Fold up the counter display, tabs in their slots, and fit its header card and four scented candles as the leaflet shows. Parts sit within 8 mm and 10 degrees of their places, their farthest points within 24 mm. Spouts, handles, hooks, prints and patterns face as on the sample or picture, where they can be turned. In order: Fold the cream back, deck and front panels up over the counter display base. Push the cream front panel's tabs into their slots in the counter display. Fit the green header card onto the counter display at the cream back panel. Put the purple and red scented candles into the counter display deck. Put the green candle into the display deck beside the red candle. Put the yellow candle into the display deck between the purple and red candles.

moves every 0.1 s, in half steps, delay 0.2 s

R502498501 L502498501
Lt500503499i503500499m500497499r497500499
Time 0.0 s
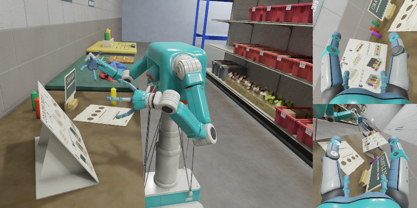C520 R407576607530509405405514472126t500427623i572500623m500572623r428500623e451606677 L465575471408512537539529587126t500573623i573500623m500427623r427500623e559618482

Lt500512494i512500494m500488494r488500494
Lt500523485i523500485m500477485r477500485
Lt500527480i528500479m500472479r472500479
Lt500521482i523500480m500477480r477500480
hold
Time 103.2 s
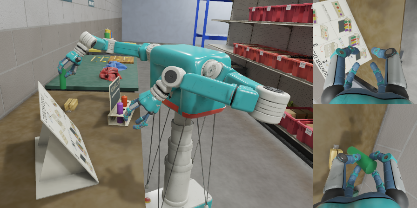C520 R383573550444578473419456540030t500479622i523500622m500522622r479500623e428544635 L482582438437577508563545564044t500529623i528500623m500472623r471500623e583551408

B448500479
B441500476
B437499474
R505494503 L503496502 B436499473
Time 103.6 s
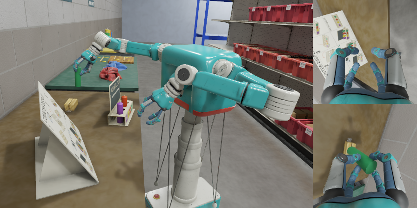C520 R401572565443578475421456543030t500479622i523500622m500522622r479500623e448544647 L495581449437577511565545561044t500529623i528500623m500472623r471500623e594551414

B437499470
B442498470
R500498500 L500498500 B449498470
B457498469
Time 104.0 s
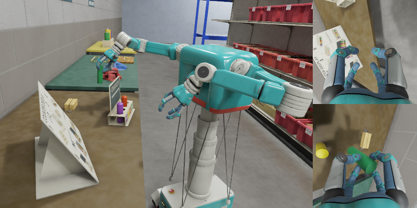C520 R427572584442578478424456547030t500479622i523500622m500522622r479500623e479544664 L515581464437577514568545557044t500529623i528500623m500472623r471500623e611551424

B467498471
B478498473
hold
hold
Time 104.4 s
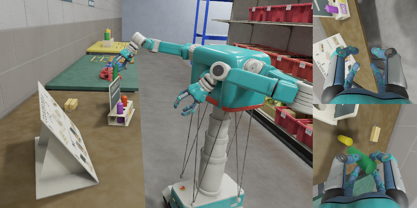C520 R445572597441578480425456550030t500479622i523500622m500522622r479500623e500544674 L529581473438577516570545555044t500529623i528500623m500472623r471500623e624551429

R495500497 L497500498
hold
R509492501
hold
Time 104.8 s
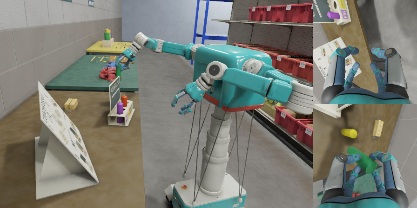C520 R447573603440578483427456553030t500479622i523500622m500522622r479500623e506544679 L526582477439577519572545552044t500529623i528500623m500472623r471500623e620551429

hold
hold
hold
R522498487 B500500500
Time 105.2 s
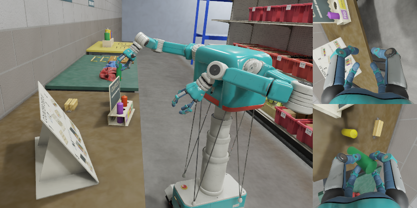C520 R448572603440578483427456553030t500479622i523500622m500522622r479500623e506544679 L526581477439577519572545552044t500529623i528500623m500472623r471500623e620551429

R540502472500498500500
R554504460500496500500
R563504453501496498500
R569508446501496498500
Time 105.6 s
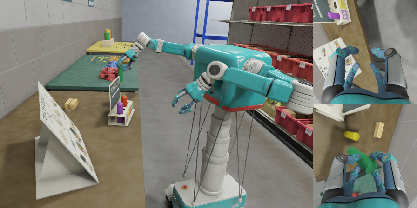C520 R452573600440578482427456552030t500479622i523500622m500522622r479500623e505545678 L526581477439577519572545552044t500529623i528500623m500472623r471500623e620551429

R571512440501494498500
R569516434501494498500
R560522431501496498500e477510433
R537532429
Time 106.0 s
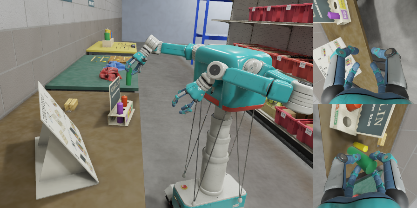C520 R467575588442579481424457549030t500479622i523500622m500522622r479500623e501547670 L526581477439577519572545552044t500529623i528500623m500472623r471500623e620551429

R514540434498496499500
R492542451
R477540468500498500500i480499490r521499488
R472532484
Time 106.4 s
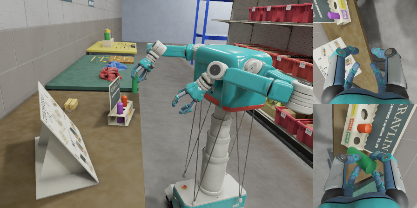C520 R475582573443580479423457547030t500479622i523500622m500522622r479500623e497551656 L526581477439577519572545552044t500529623i528500623m500472623r471500623e620551429

R475524495
R486510501
R497500501
hold
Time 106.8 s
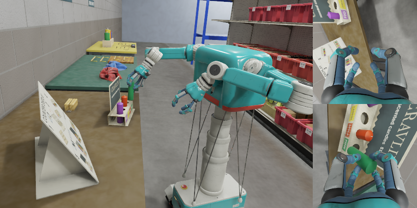C520 R469591569444580479422457546030t500479622i523500622m500522622r479500623e497556652 L526581477439577519572545552044t500529623i528500623m500472623r471500623e620551429

R502496501
hold
hold
hold
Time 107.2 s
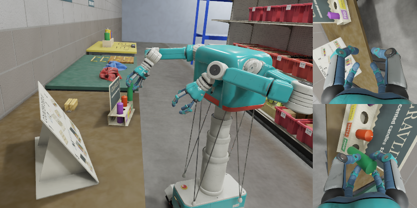C520 R469591569443580479422457546030t500479622i523500622m500522622r479500623e497556652 L526581477439577519572545552044t500529623i528500623m500472623r471500623e620551429

hold
hold
R489502496503500499500
R477506491504500500500
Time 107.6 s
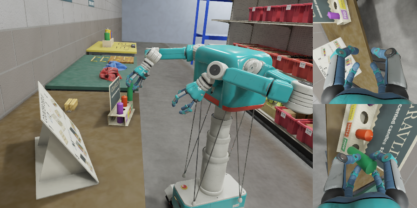C520 R469591569443580479422457546030t500479622i523500622m500522622r479500623e497556652 L526581477439577519572545552044t500529623i528500623m500472623r471500623e620551429

R476510490
R482512491502500501500
R493516496i480499491r521499489
R500516500i480499491r521499489e500502500
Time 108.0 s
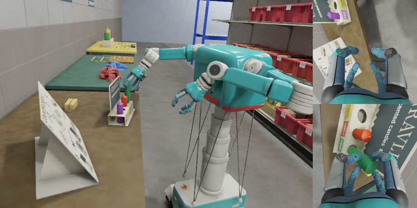C520 R465593567443580480422456545030t500479622i523500622m500522622r479500623e497557650 L526581477439577519572545552044t500529623i528500623m500472623r471500623e620551429

R502508501i480499491m500480491r521499489
R502500501500500500500i480499490r521499488
Ri480499490r521499488
Ri480499490r521499488
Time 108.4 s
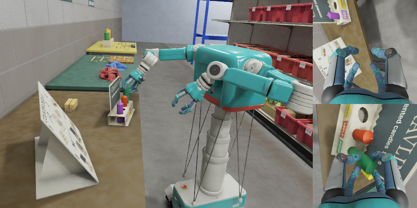C520 R463597567443580481422456545030t500479622i523500622m500522622r479500623e497557649 L526581477439577519572545552044t500529623i528500623m500472623r471500623e620551429

R502500501i480499490r522499488
R502520501i480499491r522499489
R500542500i480499491r521499489
R500548500i480499490r521499488
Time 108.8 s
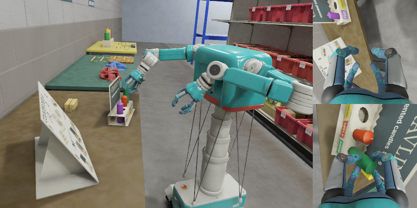C520 R463597567444580481422456545030t500479622i523500622m500522623r479500623e497558649 L526581477439577519572545552044t500529623i528500623m500472623r471500623e620551429

R502540501i480499490r522499488
R504520500i480499490r522499488
R503502499i480499491r522499488
R502502501i480499491r521499489
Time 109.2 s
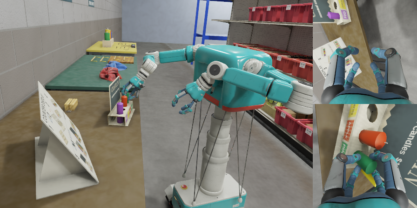C520 R463607567444580481422456545030t500479622i523500622m500522623r479500623e497563649 L526581477439577519572545552044t500529623i528500623m500472623r471500623e620551429

R502502501i480499491r521499489
R502496501500500500500i480499490m500479490r521499488
Ri480499491r521499489
R500498500i480499491r521499488
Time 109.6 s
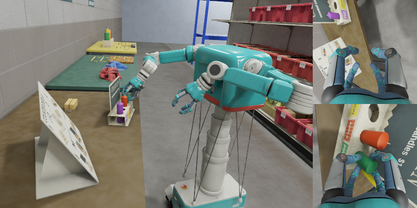C520 R463607567443580481422456545030t500479622i523500622m500522623r479500622e498564649 L527581477439577519572545552044t500529623i528500623m500472623r471500623e620551429

Ri480499491r521499488
Rt500511495i483499493m500482492r518499491
R502500501t500505498i492500497m500492497r508500497
R502502501t500499500i501500500m500501500r499500500
Rt500498500i502500500m500502500r498500500
R502502501501500498500t500497500i503500500m500503500r497500500
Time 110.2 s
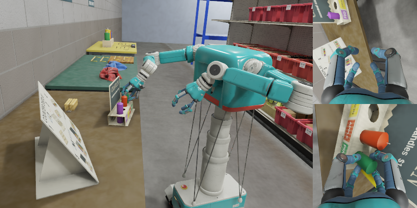C520 R463607567443580481422456545031t500479622i524500622m500523623r479500622e498564649 L527581477439577519572545552044t500529623i528500623m500472623r471500623e620551429

Rt500497500m500502500r497500500
Rt500497500i502500500m500502500r497500500
Ri501500500
hold
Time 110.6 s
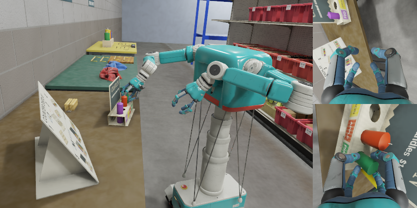C520 R463608567444581481422456545038t500475622i527500622m500526623r476500623e498564649 L526581477439577519572545552044t500529623i528500623m500472623r471500623e620551429

hold
R503494499
R504476500
R504454500
R514442499i499500500m500501500r498500500
R526440499
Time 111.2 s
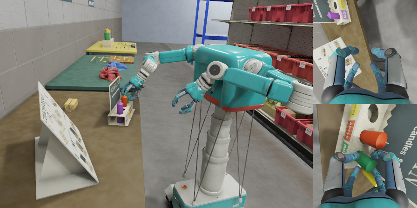C520 R464605567444581481422456545040t500474622i527500622m500527623r474500623e497563649 L526581477439577519572545552044t500529623i528500623m500472623r471500623e620551429

R528444512t500499501i500500501
R521452531499500502500t500498501i501500501r498500501e501472526
R504468556t500498501e507478558
R486486575498500503500i501500500e516488579
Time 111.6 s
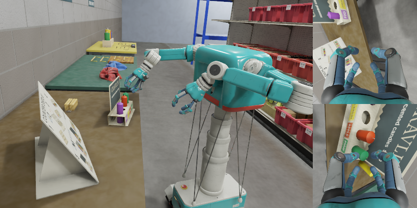C520 R468593568444580481422456545041t500473623i527500623m500528623r473500623e497558650 L526581477439577519572545552044t500529623i528500623m500472623r471500623e620551429

R468502581496500502500t500499500i501500500e523496583
R456508578496498502500
R446504563498498503500
R442498542498500503500
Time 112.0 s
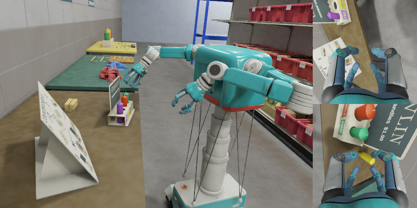C520 R464591584442579479423456546043t500472623i528500623m500528623r471500623e500554665 L526581477439577519572545552044t500529623i528500623m500472623r471500623e620551429

R448494525
R459494515499500502500
R477494507
R493496503
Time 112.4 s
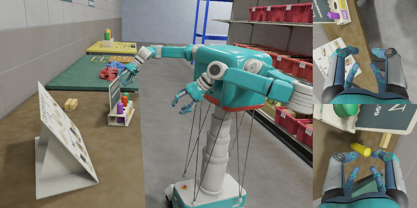C520 R452591592441578478423455546043t500472623i528500623m500528623r471500623e503554674 L526581477439577519572545552044t500529623i528500623m500472623r471500623e620551429

hold
hold
R488510493
R476526486499500502500
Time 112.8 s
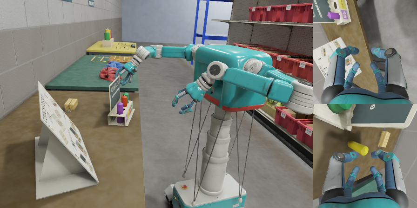C520 R450591593441577477424455546043t500472623i528500623m500528623r471500623e503554674 L526581477439577519572545552044t500529623i528500623m500472623r471500623e620551429

R469536482
R470538484499502502500
R481542489e496520484
R491540495
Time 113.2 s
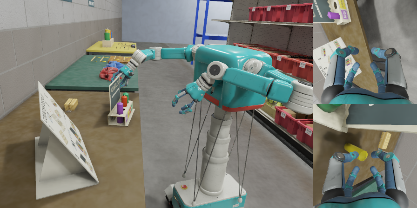C520 R444597590440577477424454547043t500472623i528500623m500528623r471500623e502557671 L526581477439577519572545552044t500529623i528500623m500472623r471500623e620551429

R498536499
R502530501
R502516501
hold
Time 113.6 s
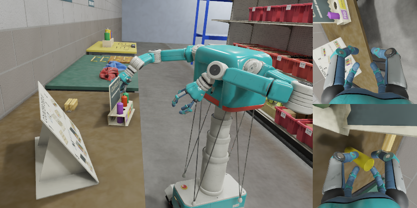C520 R442606589440576477425454547043t500472623i528500623m500528623r471500623e502562668 L526581477439577519572545552044t500529623i528500623m500472623r471500623e620551429

hold
Rt500504500i496500500m500496500r505500500
Rt500505500i495500500m500495500r506500500
Ri495500500m500495500
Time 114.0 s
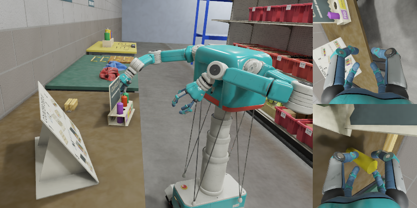C520 R442608589440576477425454547043t500472623i528500623m500528623r471500624e502563668 L526581477439577519572545552044t500529623i528500623m500472623r471500623e620551429

Rt500505500i495500500m500495500r506500500
Rt500501500i498500499m500498499r502500499
Rt500506498i490500496m500490496r510500496
Rt500511495i481500491m500481491r518500491
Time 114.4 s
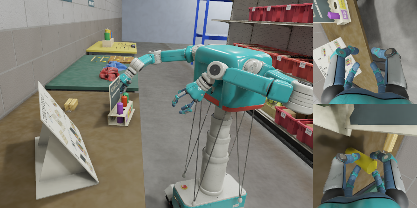C520 R442607589440576477425454547034t500477623i525500624m500525624r477500624e502563668 L526581477439577519572545552044t500529623i528500623m500472623r471500623e620551429

Rt500515492i476500488m500476488r523500488
Rt500514493m500478489
Ri479500490
Rm500479490
